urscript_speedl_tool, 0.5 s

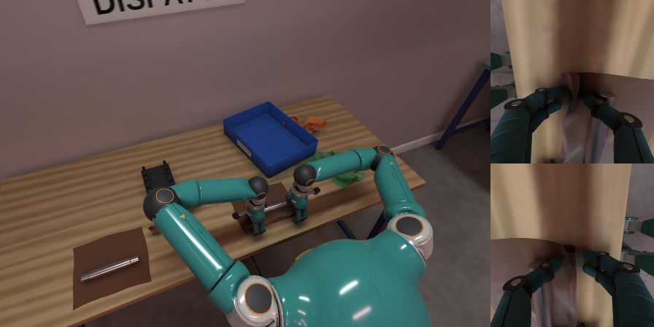R 194 959 656, -2 100 6, 39 6 -92, 30, tips 0 -24 146, 12 24 146, -12 23 146. L 39 959 601, -3 100 5, -39 -5 92, 31, tips 0 25 146, 12 -23 146, -12 -23 146. Base. Camera 977, 1 72 69, 100 -1 0

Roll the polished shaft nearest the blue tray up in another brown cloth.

speedl(in_tool([0.000, 0.000, 0.000, -0.02, 0.01, 0.00]), a=5) # right
rq_move(228) # right
set_thumb([0.000, 0.013, 0.000]) # right
set_index([0.000, -0.013, 0.000]) # right
set_middle([0.000, -0.008, 0.000]) # right
speedl(in_tool([0.000, 0.002, 0.000, 0.02, -0.01, 0.00]), a=5) # left
rq_move(225) # left
set_thumb([0.000, -0.014, 0.000]) # left
set_index([0.000, 0.010, 0.002]) # left
set_middle([0.000, 0.013, 0.000]) # left
set_base([0.000, 0.000, 0.000])
